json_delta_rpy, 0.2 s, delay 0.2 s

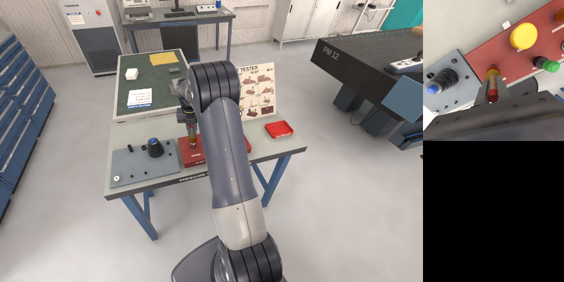R 601 -97 950, 1 0 -100, -41 -91 0, 17. Camera 13 116 1552, 60 -32 -73, -47 -88 0

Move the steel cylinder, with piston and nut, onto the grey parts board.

{"arm": {"position": {"x": 0.6, "y": 0.4, "z": 4.6}, "grip": 0.00}}
